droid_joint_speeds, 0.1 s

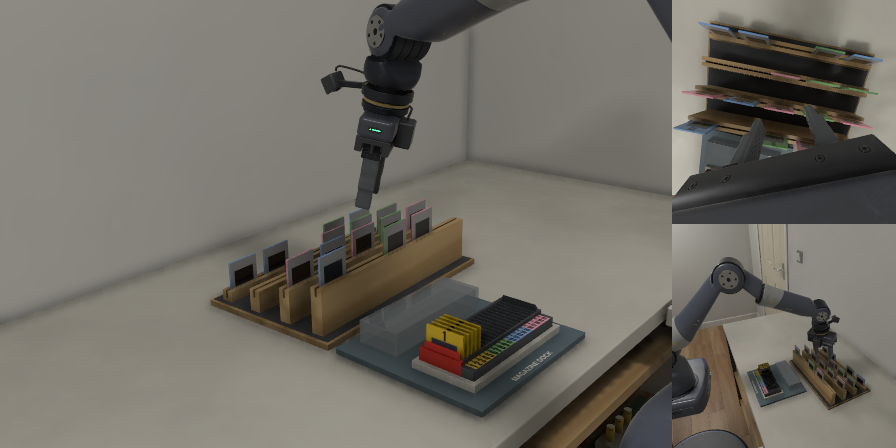R joints 5 53 59 8 58 -47, 674 -23 146, 19 10 -98, 63 -78 4, 56. Torso joints 540. Base. Camera -107 641 458, 75 -58 -33, -62 -78 -3

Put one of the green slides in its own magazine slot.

[0.05, 0.41, -0.66, 0.00, 0.07, 0.66, 0.50, 0.000, 0.000, 0.000, 0.00]
